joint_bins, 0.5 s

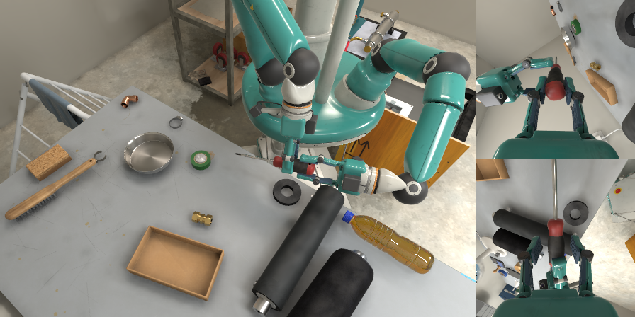R joints -11 -1 118 -33 52 -36, 433 -239 179, 33 -5 -94, -82 47 -32, 54. L joints -22 60 73 66 80 -64, 454 -207 173, -47 -88 -12, 51 -16 -84, 31. Torso joints 438. Camera 846 -436 814, -57 9 -82, 16 99 0

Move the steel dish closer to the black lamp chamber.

145 102 121 144 156 117 95 128 128 128 128 128 128 1 128
